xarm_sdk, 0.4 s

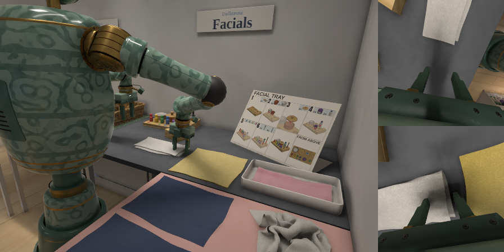R 409 -241 16, 0 8 -100, 0 -100 -8, 54. L 383 55 142, 1 1 -100, -100 0 -1, 50. Base. Camera -417 -748 448, 83 47 -31, 49 -87 1
right.set_servo_cartesian([408.8, -240.8, 16.4, -175.6, 0.1, -0.2])
right.set_gripper_position(420)
left.set_servo_cartesian([383.0, 55.0, 142.3, -179.7, 0.4, -90.2])
left.set_gripper_position(385)
base.move(0.0, 0.0, 0.0)

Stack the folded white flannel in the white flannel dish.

right.set_servo_cartesian([408.7, -239.9, 13.3, -175.5, 0.1, -0.2])
right.set_gripper_position(397)
left.set_servo_cartesian([383.3, 54.9, 142.2, -179.7, 0.4, -90.2])
